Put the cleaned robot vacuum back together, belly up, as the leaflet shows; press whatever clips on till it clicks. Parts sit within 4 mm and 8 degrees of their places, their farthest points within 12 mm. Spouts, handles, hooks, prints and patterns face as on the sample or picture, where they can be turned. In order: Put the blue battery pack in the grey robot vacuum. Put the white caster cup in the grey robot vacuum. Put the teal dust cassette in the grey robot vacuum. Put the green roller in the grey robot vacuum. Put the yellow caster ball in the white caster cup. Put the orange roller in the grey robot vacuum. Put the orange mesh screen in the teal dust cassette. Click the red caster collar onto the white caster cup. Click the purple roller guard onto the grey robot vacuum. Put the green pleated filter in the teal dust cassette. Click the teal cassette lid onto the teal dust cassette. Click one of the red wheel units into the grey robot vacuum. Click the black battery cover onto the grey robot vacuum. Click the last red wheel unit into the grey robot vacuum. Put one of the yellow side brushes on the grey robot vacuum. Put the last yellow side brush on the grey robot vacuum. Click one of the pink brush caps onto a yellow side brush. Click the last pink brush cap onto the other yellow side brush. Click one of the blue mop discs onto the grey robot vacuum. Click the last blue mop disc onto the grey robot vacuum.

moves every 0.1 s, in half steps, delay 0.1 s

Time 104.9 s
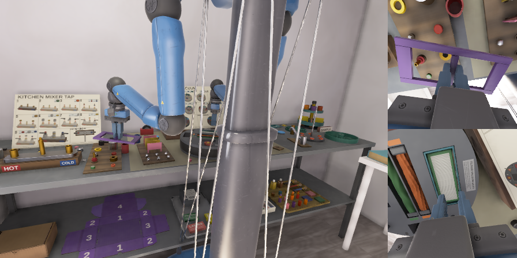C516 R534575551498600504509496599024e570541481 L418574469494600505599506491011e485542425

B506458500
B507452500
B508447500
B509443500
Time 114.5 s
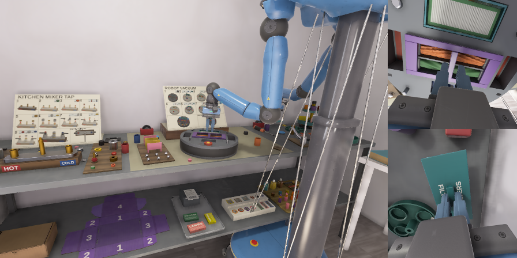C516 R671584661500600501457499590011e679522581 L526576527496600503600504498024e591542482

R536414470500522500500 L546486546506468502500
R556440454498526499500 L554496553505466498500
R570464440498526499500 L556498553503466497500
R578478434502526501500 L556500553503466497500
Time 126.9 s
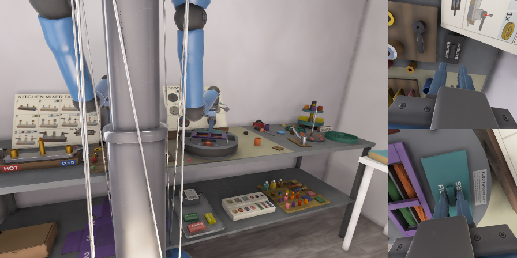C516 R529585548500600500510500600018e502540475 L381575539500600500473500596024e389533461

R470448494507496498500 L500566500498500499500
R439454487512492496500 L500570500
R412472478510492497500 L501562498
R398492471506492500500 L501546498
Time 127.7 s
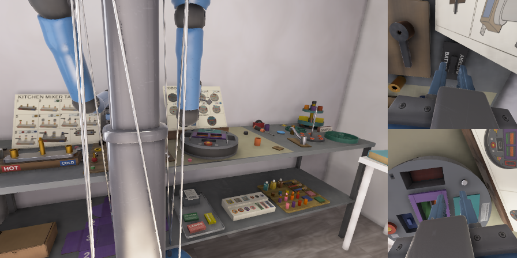C516 R497574540501600508500492600028e496542459 L381595539500600499473501596024e390533460

R390504470499492504500
R390502470499492504500
R390502468499490504500
R390502470498490506500
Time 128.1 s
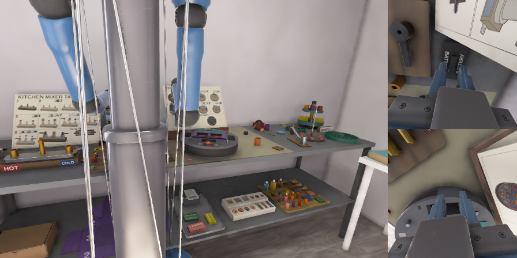C516 R476574534499600507494493600028e496542457 L381595539500600499473501596024e390534460

R391502473497492503500
R392502477497492503500
R390502493497492503500
R394502514496490501500
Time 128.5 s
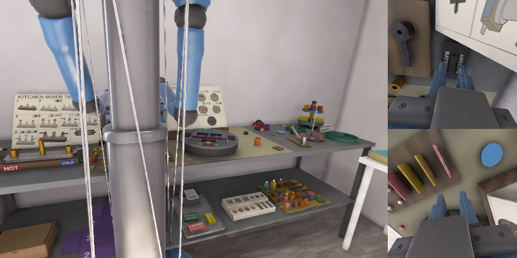C516 R452575528497600506488494599028e493542461 L381595539500600499473501596024e390534460

R408502546494490498500
R429502577493492495500
R451500597495492496500
R469498606496492499500
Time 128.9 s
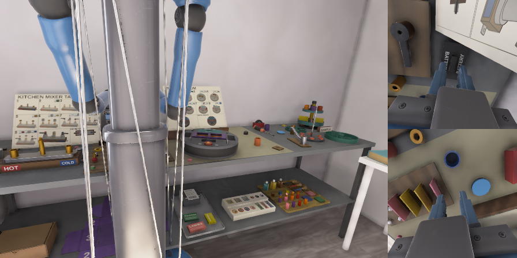C516 R432575537499600502481498598028e480539476 L381595539500600500473501596024e390534460

R479500609498492499500
R483500610500490500500
R483504610500490500500
R483512604502492501500
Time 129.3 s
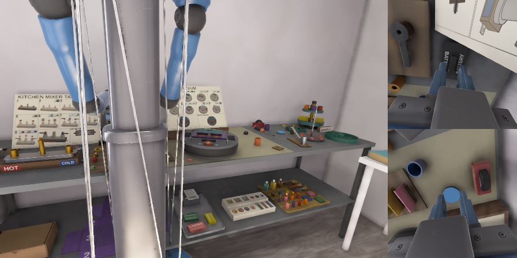C516 R426576561501600499474501597028e470530495 L381595539500600500473501596024e390534460

R487532574502494501500
R494548540502494501500
R499536515
hold
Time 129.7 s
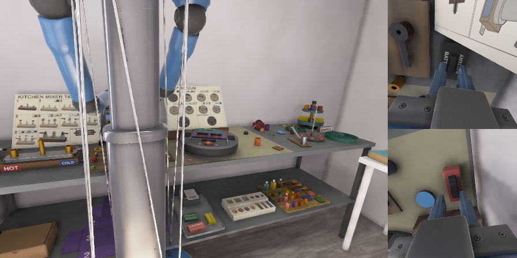C516 R423582577501600499469501595028e464519509 L381595540500600499473501596024e390534460

hold
hold
hold
hold
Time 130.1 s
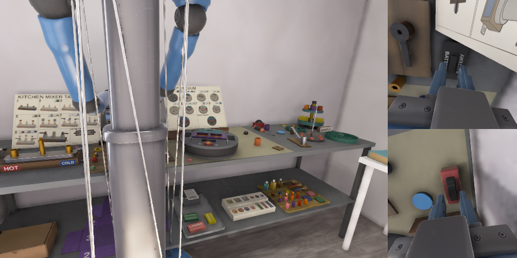C516 R424584577501600500469500595028e464519509 L381595539500600500473501596024e390534460

R499514502 L499514502500498500500
R500528500499498502500 L499528502
R500532500 L498530499502498501500
R500530500 L499524497
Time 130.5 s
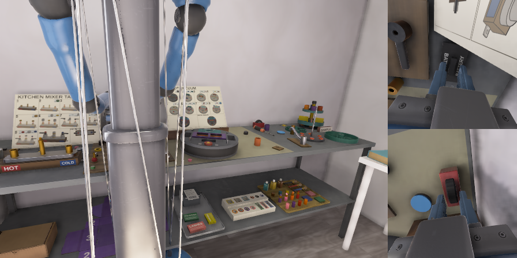C516 R424587577500600499468501595028e464519509 L381598540500600499472501596024e390533461

R500526500 L501514498
R500524500 L500504500
R500514500
hold
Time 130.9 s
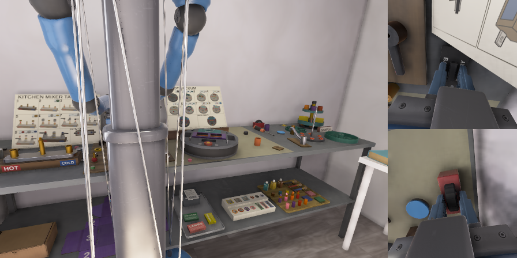C516 R423593577500600499468500595028e464517511 L381602540500600500472500596024e390533460

hold
R501500498500500500480 L501498498500500500476
hold
L500500500
hold
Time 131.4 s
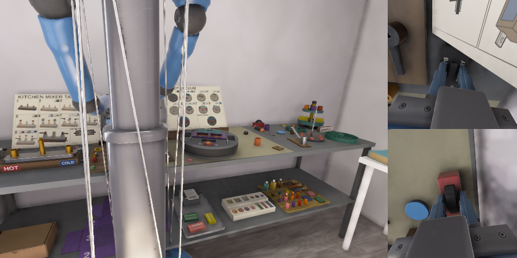C516 R424594577500600500468500595025e464517511 L381601539500600500472500596024e390534460

hold
hold
hold
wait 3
R500466500
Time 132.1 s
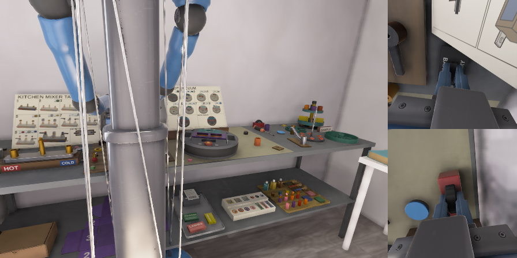C516 R424594577500600500468500595017e464518511 L381602540500600500472500596011e390533460

R500432500
R500406500
R500398494500496500500
R499404472500484500500
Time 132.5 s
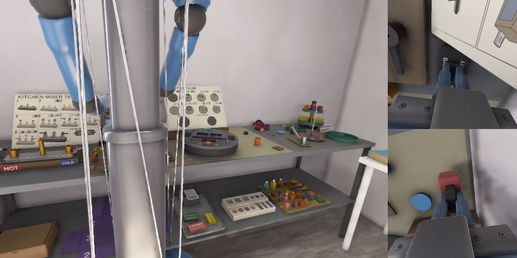C516 R424578577499600500467500595017e465520508 L381602540500600500472500596011e390533460

R500422445500472500500
R500454422504466501500
R499484406506466502500
R498498402509466505500
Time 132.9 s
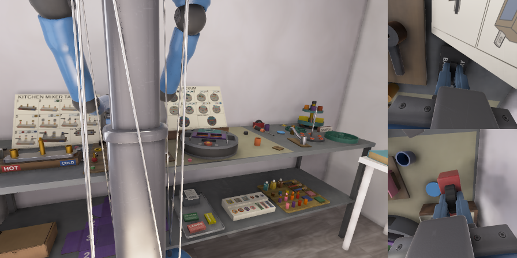C516 R424565567499600502452498588017e467525501 L381602540500600500472500596011e390533460

R499500404512466508500 L500494500
R504500404512466508500 L500470500
R507500401511466506500 L502442501
R515500397511466504500 L503420499
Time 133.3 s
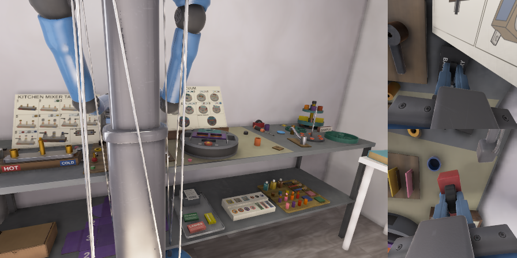C516 R424565546492599509432488572017e475536483 L381599540500600500472500596011e390534460

R523500398509466503500 L503410497499502502500
R533500399506464502500 L507408486497508501500
R539500401504464499500 L517416470500516500500
R546500404504466499500 L531446447504520499500
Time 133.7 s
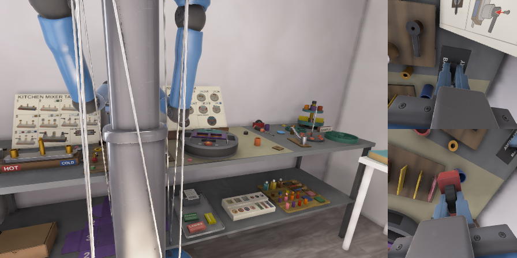C516 R429565524487598514416482551017e487542465 L382580538499600500474500597011e390534460

R551502403503464497500 L542476428508522501500
R554502405500464494500 L546492417508524501500
R553500408498466493500 L547498415506524500500
R546500423498472495500 L546502417504522499500
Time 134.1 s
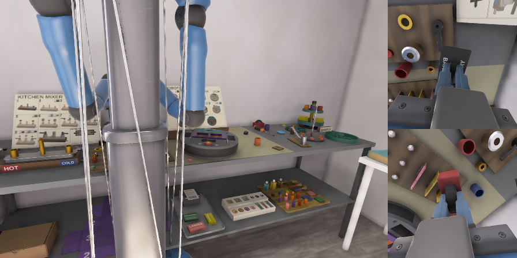C516 R439565503486598512405483526017e504542450 L390572524499600506490494599011e393539445

R536500440499478496500 L545502420504522501500
R519500469499486497500 L538502433502518501500
R505500491 L530502449500514500500
L516500472
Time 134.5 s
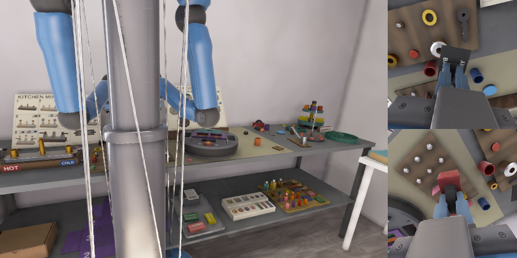C516 R447565490487599510401486509017e516539443 L399573507500600509506491599011e394542427

hold
R500500500 L500500500501502498500
hold
L500500500500500500500
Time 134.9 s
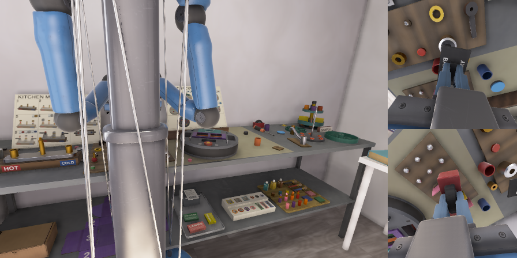C516 R447565490487599509401486509017e516539443 L401573504501600509510491599011e394542423

hold
hold
hold
R499498497
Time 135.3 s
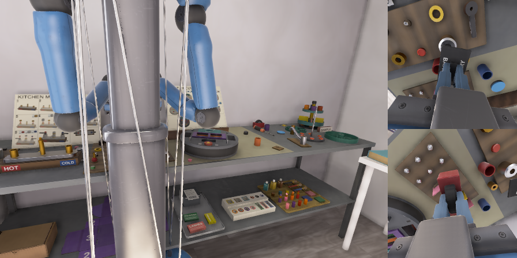C516 R447565490487599509401486509017e516539443 L401573503501600509510491599011e394542424

hold
hold
hold
R500494500 L500494500
R500482500e500482500 L500480500e500482500
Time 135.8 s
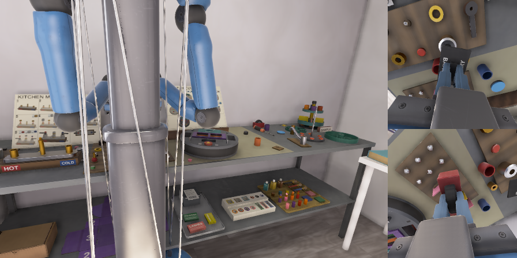C516 R447565489487599509401486509017e516539443 L401573503501600509510491599011e394542424

R500466500e500464500 L500466500e500464500
R500456500e500456500 L500458500e500456500
R501456498e500458500 L501458498e500458500
R500464500e500462500 L501466498e501462498
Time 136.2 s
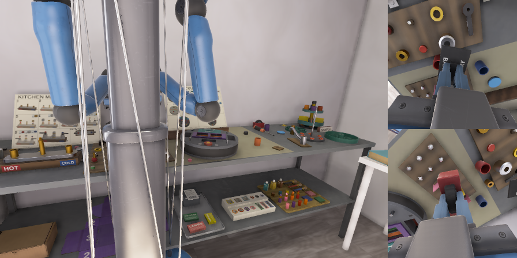C516 R447556489487599509401486509017e516531444 L401564504501600509510491599011e394534424

R500482500e503478499 L500482500e501478498
L500496500
hold
hold
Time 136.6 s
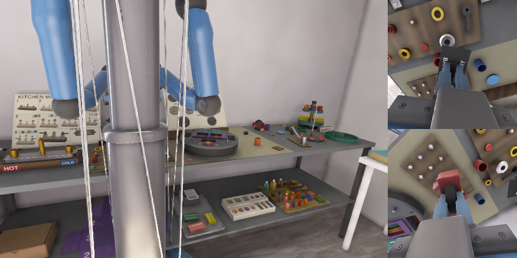C516 R447554489487599509401486509017e516528443 L401562503501600509510491599011e394531423

hold
hold
B500498500
B499493500
B498488500
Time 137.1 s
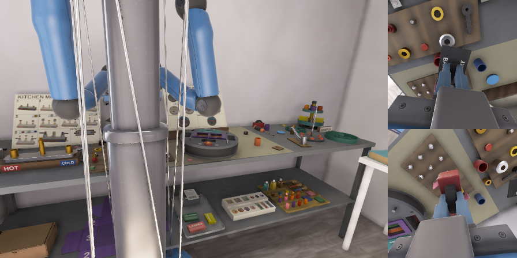C516 R447554490487599509401486509017e516528443 L402562504501600509510491599011e394531424

B497482500
B496477500
B495472500
B494468500
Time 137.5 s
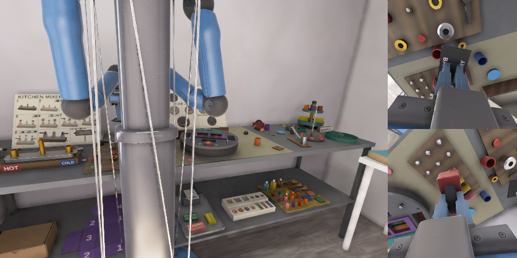C516 R456554491487599509401486509017e523528445 L410562505501600509510491599011e402531425

B494464500
B493460501
B493456501
B492454500
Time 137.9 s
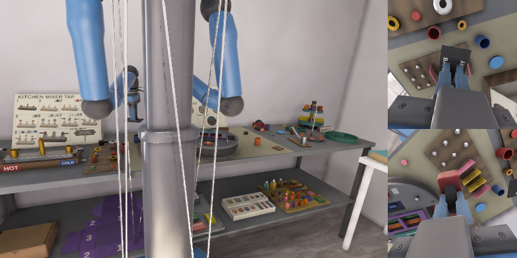C516 R475554494487599509401486509017e544528448 L429562508501600509510491599011e422531428

B492451500
B491449500
B491448500
B491447500
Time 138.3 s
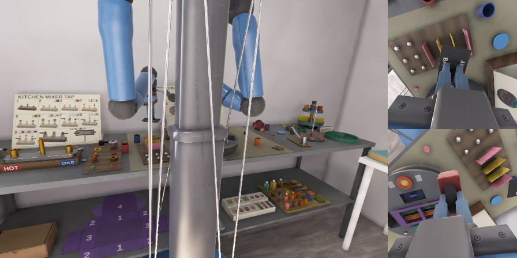C516 R497554498487599509401486509017e566528452 L452562512501600509510491599011e444531432

B491447501
B491447501
B491448500
B491449500
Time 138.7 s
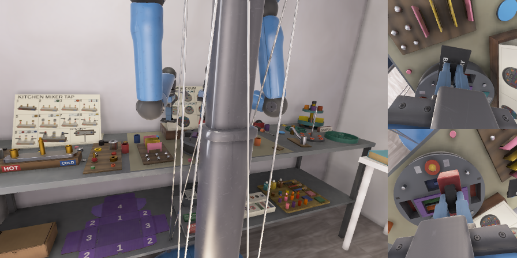C516 R518554502487599509401486509017e584528455 L472562515501600509510491599011e462531435

B492451500
B492454500
B493457500
B493460501
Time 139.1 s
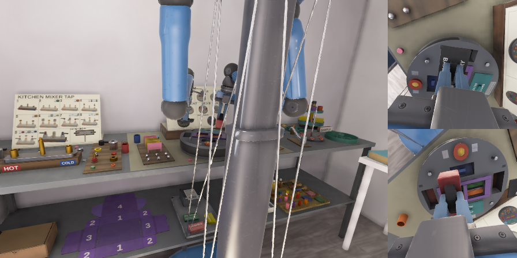C516 R539554505487599509401486509017e605528459 L494562519500600509510491599011e484531439

B494463501
B494468500
B495473500
B496477500
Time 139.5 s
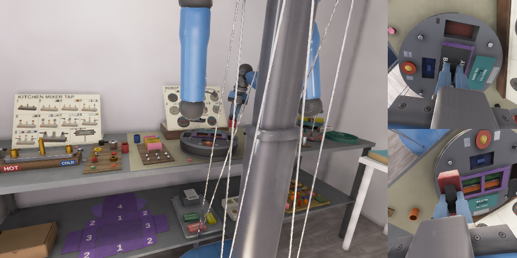C516 R555554508487599509401486509017e622528462 L509562522500600509510491599011e500531441

B497482500
B498488500
B499494500
hold
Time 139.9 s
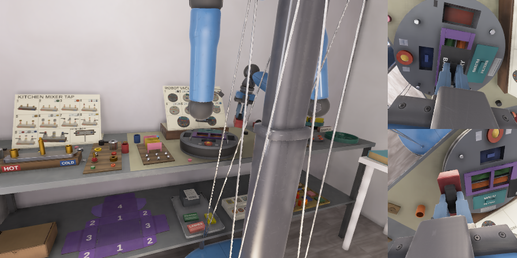C516 R562554509486599509401486509017e630528463 L516562523500600509510491599011e508531443

hold
hold
hold
hold
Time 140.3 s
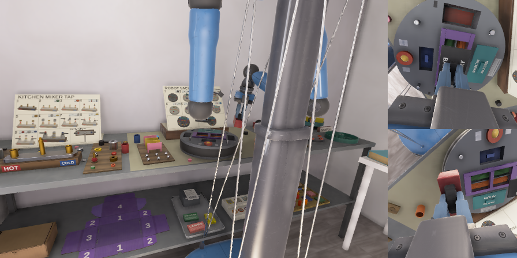C516 R561554509487599509401486509017e630528463 L515562523501600509510491599011e509531443

hold
hold
hold
hold
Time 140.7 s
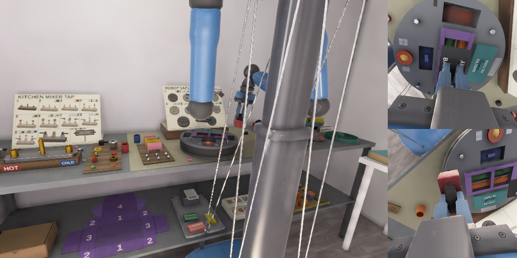C516 R562554509487599509401486509017e630528463 L516562523501600509510491599011e509531443

R516512514498500495500 L510516472494500500500
R534526529495500490500 L524536445489500500500
R547534536494500487500 L531548430487500500500
R548536538494500487500 L531554430489500500500
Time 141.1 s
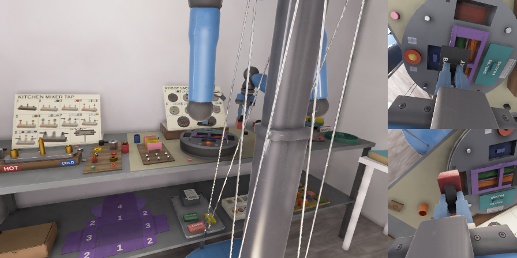C516 R566558513492599506401491509017e629528462 L519567515500600504510496599011e508531438

R541532534495500490500 L522556449
R531524526496500492500 L511552474498500499500
R516512514 L503532491
R504502506 L501510498
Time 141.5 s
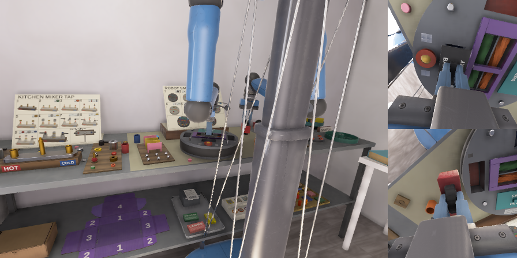C516 R575565520498600502400498509017e625528459 L523578506500600500510500600011e506530429

hold
hold
hold
hold
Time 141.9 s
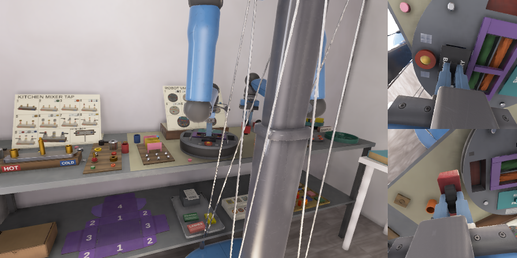C516 R575565520498600502400498509017e624528459 L523579506500600500510500600011e506530428

L501514503
L501528503
L500530500
L500524500
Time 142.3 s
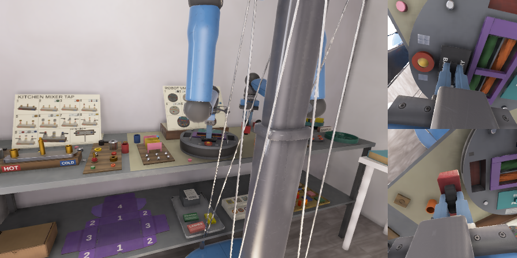C516 R575565520498600502400498509017e624528459 L523583506500600500510500600011e506530429

L500512500
hold
L500502500
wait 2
L500510500
L500518500
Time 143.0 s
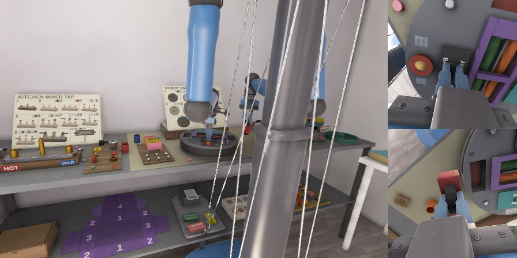C516 R575565520498600502400498509017e624528459 L523585506500600500510500600011e506530428

L500526500
L500530500
L500532500
L500530500
